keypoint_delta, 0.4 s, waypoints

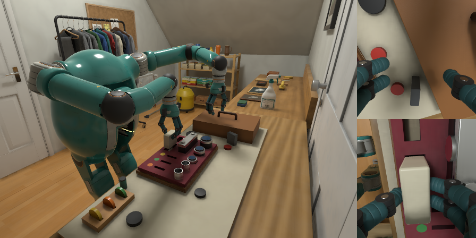R -44 396 804, 0 100 0, 86 0 -51, 24, tips 0 -21 145, 12 20 147, -12 20 147. L 194 344 971, 0 100 0, 81 0 58, 62, tips 0 40 145, 12 -39 147, -12 -39 147. Base. Camera 508, -1 37 93, 100 2 0

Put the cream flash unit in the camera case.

R500507499511500494488500508t500516494i500486495m500487496 L500500499504499503496499498t500500500i500500500m500500500 B500500500
